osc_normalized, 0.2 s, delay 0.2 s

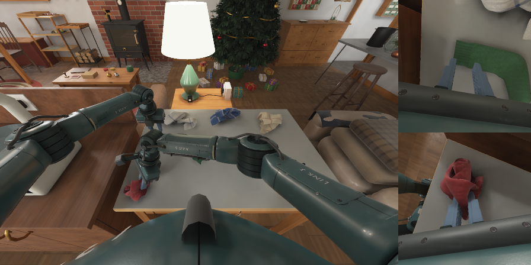R 365 213 790, -23 33 -91, 82 58 1, 13. L 616 205 832, 14 0 -99, -1 -100 0, 30. Base. Head 0 45. Camera 111 0 1320, 71 0 -71, 0 -100 0

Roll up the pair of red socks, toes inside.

[0.000, 0.000, 0.000, 0.000, 0.000, 0.000, 0.83, 0.000, 0.000, 0.000, 0.000, 0.000, 0.000, 0.45, 0.000, 0.000, 0.000, 0.000, 0.000]
